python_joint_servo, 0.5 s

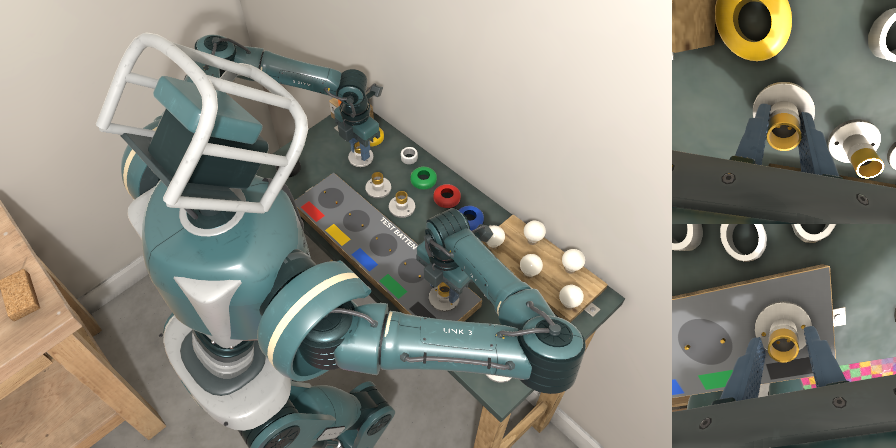R joints 88 52 -107 126 -102 76 -106, 348 -185 71, 1 0 -100, 3 -100 0, 40. L joints 84 46 -104 92 -95 72 -132, 489 240 39, 1 0 -100, 0 -100 0, 28. Torso joints 391. Base. Camera -130 -609 1195, 30 50 -81, 76 -64 -11
right.servo_j([1.539, 0.904, -1.859, 2.201, -1.783, 1.332, -1.849])
right.gripper.move(0.040)
left.servo_j([1.472, 0.797, -1.811, 1.602, -1.658, 1.257, -2.312])
left.gripper.move(0.028)
torso.move(0.391)
base.move(0.000, 0.000, 0.000)

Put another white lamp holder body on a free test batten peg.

right.servo_j([1.613, 1.212, -1.858, 2.256, -1.720, 1.372, -2.100])
right.gripper.move(0.045)
left.servo_j([1.550, 0.791, -1.784, 1.903, -1.664, 1.356, -2.030])
left.gripper.move(0.022)
